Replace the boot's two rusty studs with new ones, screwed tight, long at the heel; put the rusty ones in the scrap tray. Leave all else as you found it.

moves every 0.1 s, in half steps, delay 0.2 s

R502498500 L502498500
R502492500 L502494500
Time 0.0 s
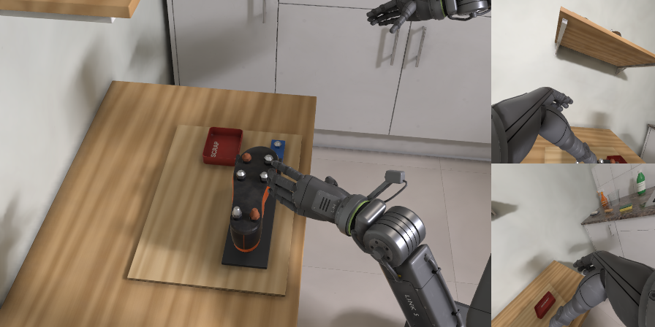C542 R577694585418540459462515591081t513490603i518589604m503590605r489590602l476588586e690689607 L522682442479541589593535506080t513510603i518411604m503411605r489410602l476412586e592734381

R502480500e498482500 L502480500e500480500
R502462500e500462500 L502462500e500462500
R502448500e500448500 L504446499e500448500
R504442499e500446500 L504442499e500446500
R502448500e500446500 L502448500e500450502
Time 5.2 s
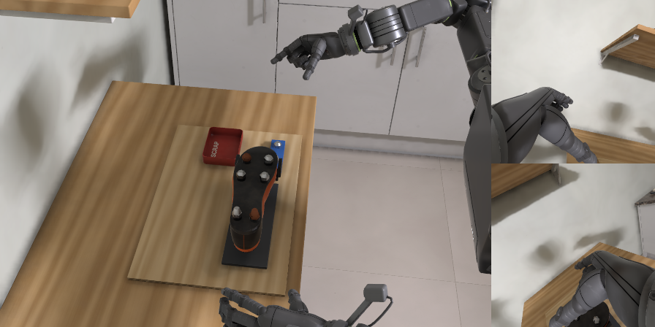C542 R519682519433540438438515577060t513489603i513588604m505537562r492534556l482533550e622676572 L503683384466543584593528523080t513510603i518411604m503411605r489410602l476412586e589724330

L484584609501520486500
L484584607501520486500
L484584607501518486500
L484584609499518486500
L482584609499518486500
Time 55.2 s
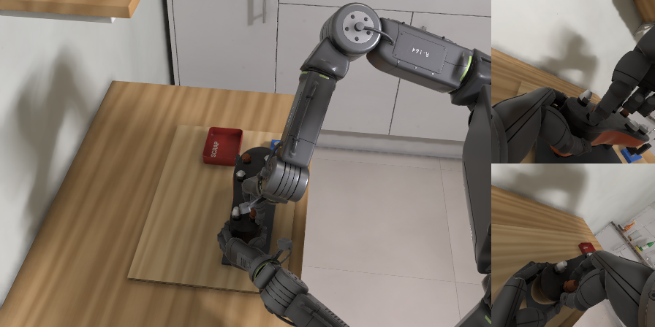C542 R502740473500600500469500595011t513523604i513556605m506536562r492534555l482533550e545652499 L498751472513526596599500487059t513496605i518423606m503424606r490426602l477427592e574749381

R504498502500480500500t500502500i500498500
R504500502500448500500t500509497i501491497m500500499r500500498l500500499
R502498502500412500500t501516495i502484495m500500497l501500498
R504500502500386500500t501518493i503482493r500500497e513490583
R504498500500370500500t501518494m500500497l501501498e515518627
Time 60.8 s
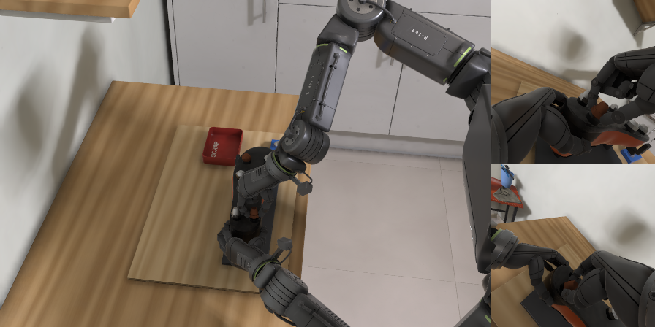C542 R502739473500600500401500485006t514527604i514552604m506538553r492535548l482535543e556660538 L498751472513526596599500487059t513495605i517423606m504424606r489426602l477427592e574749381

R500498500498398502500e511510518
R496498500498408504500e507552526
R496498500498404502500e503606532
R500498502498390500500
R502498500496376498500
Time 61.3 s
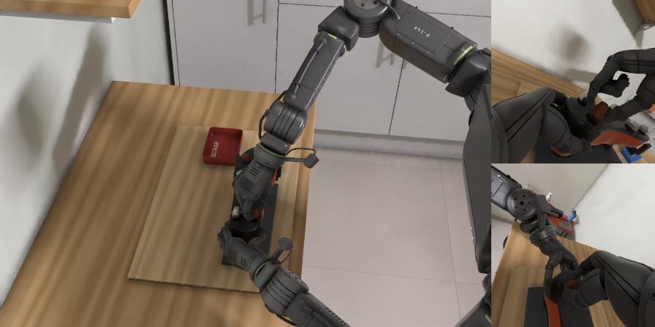C542 R502739473500600502439501421006t513527604i514552604m506538553r491536547l482535543e559667544 L498751472513526596599500487059t513495605i517423606m504424606r489426602l477427592e573749381

R502498498496366498500e456576446
R502498496494374498500
R502498496496396500500e451526426
R504498496496428500500e468506445
R504496498500460500500
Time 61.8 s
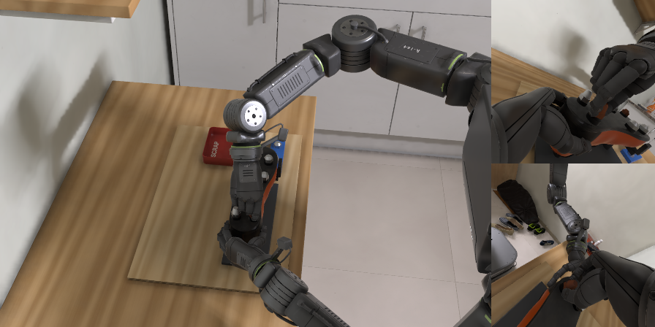C542 R502739473500600500523500403005t514527604i514552604m506538553r491536547l482535543e552683536 L498751472513526596599500487059t513495605i517423606m503424606r489426602l477427592e573750381

R504494498
R502492498e492488488
R502490498
R502488500
R502488500
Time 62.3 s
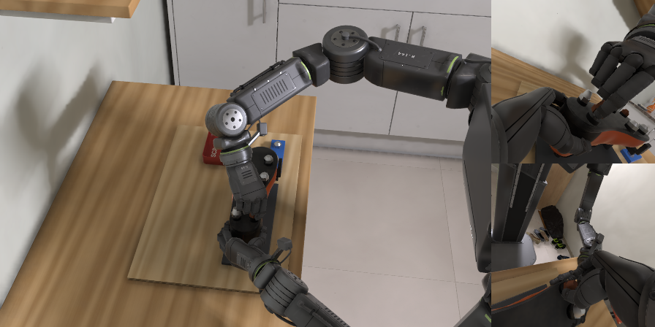C542 R502738473500600500546500411005t513527604i514553604m506538553r491536547l482535543e549681531 L498751472513526596599500487059t513495605i517423606m504424606r489426602l477427592e574749380

hold
hold
hold
hold
hold
R504478500500506500500
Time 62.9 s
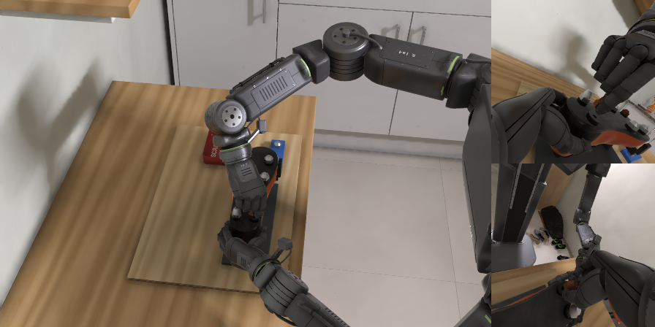C542 R502737473500600500546500411005t513527603i514553604m506538553r491536547l482535543e549680531 L498751472513526596599500487059t513495605i517423606m504424606r489426602l477427592e574749381

R502458504500514500500
R497444522500522504500
R492444546500528506500t502515495r500501500
R487460574498534512500e544474562
R482478595497540518500
R480492611499542522500t502516494i502484494
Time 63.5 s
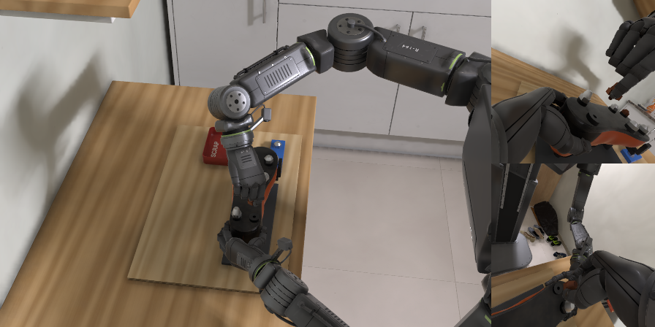C542 R500728478498600500534501406005t512527604i514553604m506538553r491536547l482535543e554675539 L498751472513526596599500487059t513495605i517423606m504424606r489426602l477427592e574749380

R477498621501542522500
R475498625501542522500
R475498625501542524500e564500557
R475498625499542524500
R475500623499542524500
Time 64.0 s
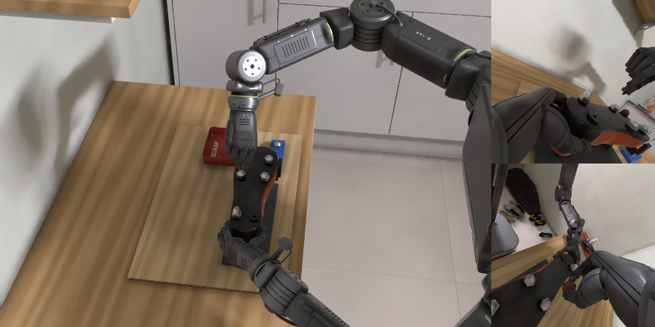C542 R495727502482598502503503400005t513528603i513552604m506538553r491536547l482535543e568675554 L498751472513526596599500487059t513495605i517423606m504424606r489426602l477427592e574749380

R475502621501542524500 Lt502469495m500510499
R475504615501544524500
R480510601501544524500e543508526
R482518589501542522500e537510522
R483536583501534518500e522516511
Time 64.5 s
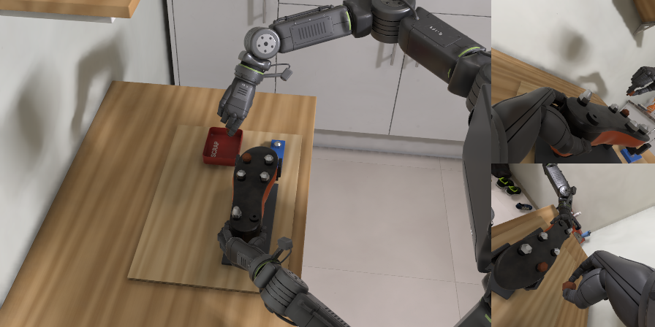C542 R488727529467594510471500404005t513528603i513552604m506538553r491536547l482535543e580677563 L498751472513526596599500487059t513495605i517423606m503424606r489426602l477427592e574749380

R483556583502524512500e506530502
R483582579502512508500e488542494
R483602571
R488614554
R492612538
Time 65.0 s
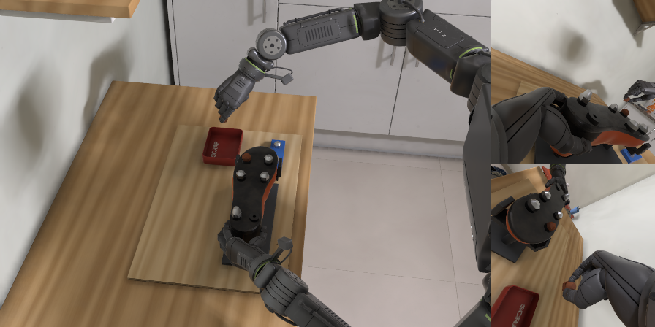C542 R484738548460590517452496412005t513528603i513552604m506538553r491536547l482535543e582683564 L498751472513526596599500487059t513495605i517423606m503424606r489426602l477427592e574749380

R497590522
R499564514500500500500
R500534506
R500514500
hold
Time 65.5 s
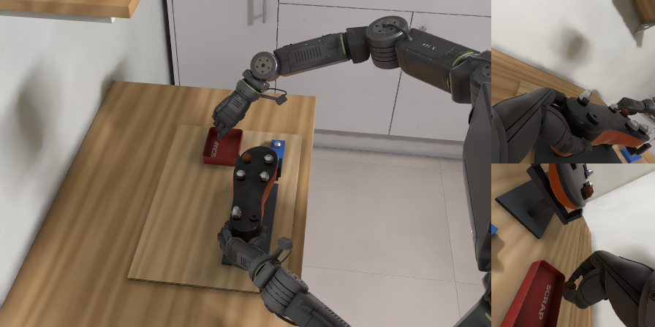C542 R482758556460590517452496412005t513528603i513552604m506538553r491536547l482535543e577694559 L498751472513526596599500487059t513495605i517423606m503424606r489426602l477427592e574749380

Lt500469495i500517500
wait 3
R502496496
R502494494
hold
hold
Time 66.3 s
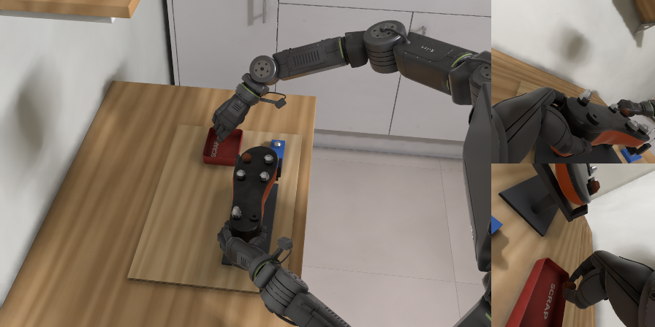C542 R482760556460590517452496412005t513528603i513552604m506538553r491536547l482535543e577695559 L498751472513526596599500487059t513495605i517423606m503424606r489426602l477427592e574749380

R502498498
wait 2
R502510498
R502524500
R502540500
R502546498e485526483
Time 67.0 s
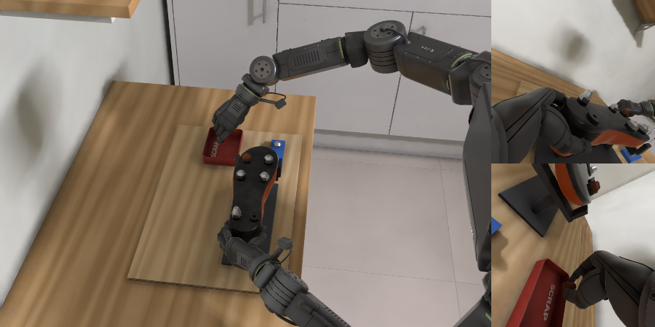C542 R482761556460590517452496412005t513528603i513552604m506538553r491536547l482535543e577696559 L498751472513526596599500487059t513495605i517423606m503424606r489426602l477427592e574749380

R502544498502502502500e484522487
R502534498t502512496i502488496
R502518498t501504499i501496499
R502508498500500500500t500499500i500501500
Rt500499500i500501500
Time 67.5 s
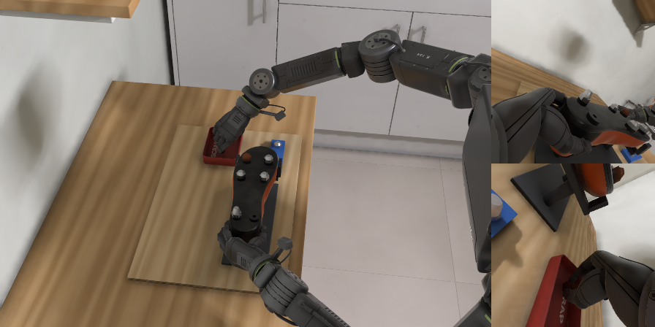C542 R482770556460590518452496412005t513527604i513552604m506538553r491536547l482535543e575700556 L498751472513526596599500487059t513495605i517423606m503424606r489426602l477427592e574749381

R502498498t500498500i500502500
Rt500498500i500502500
Rt500497500i500503500
Ri500501500
Rt500496500i500501500m500499504r500500502l500499501
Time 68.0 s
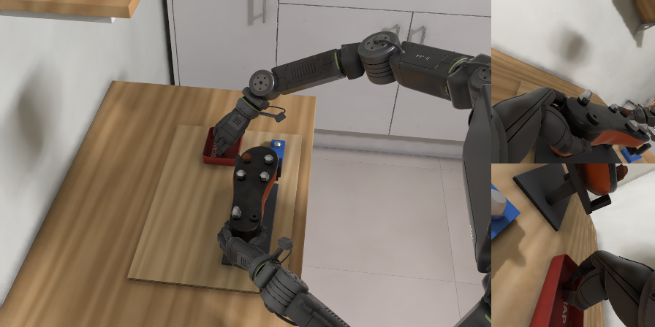C542 R482770556460590518452496412010t513524604i513556604m506538553r491536547l482535543e575700556 L498751473513526596599500487059t513495605i517423606m503424606r489426602l477427592e574749381

Ri500502501m500500505r500498505l500498505
Rt500497501m500500505r500499503l500499503
Ri500502501m500500505r500498505l500500504
Rm500499504r500499504l501499503
Rm499499504r500499504l501499503
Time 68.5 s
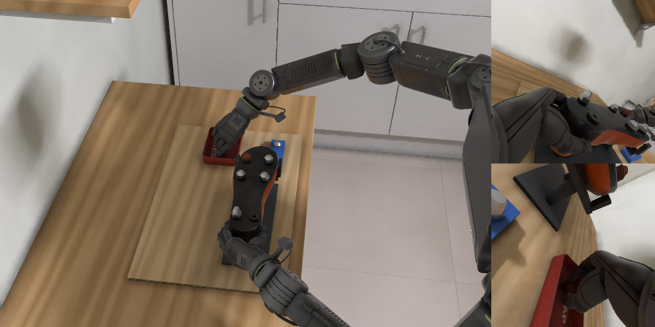C542 R482770556460590518452496412016t512520604i513559605m506537558r492535551l481534546e575700556 L498751473513526596599500487059t513495605i517423606m503424606r489426602l477427592e574749381

Rm499500502l501499502
Lt499469495i500517500
R502494498m500500501l500500501
R502480498
R504460498
R514440495500498498500
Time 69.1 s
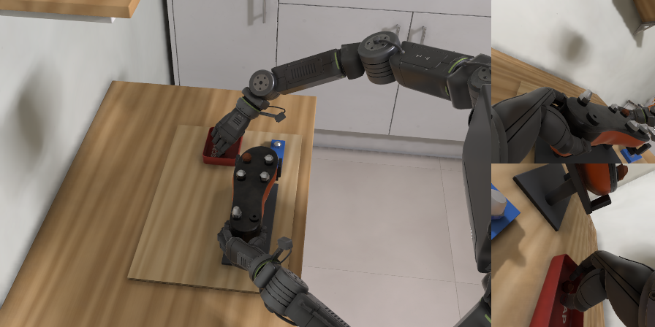C542 R482770556460590518452496412016t512519605i513559606m505536562r492534555l482533550e575700557 L498751473513526596599500487059t512495605i518423606m503424606r489426602l477427592e574749381

R530432489498494492500
R547444486497486484500
R559464482493478476500
R571484481491472470500
R577492477489470466500
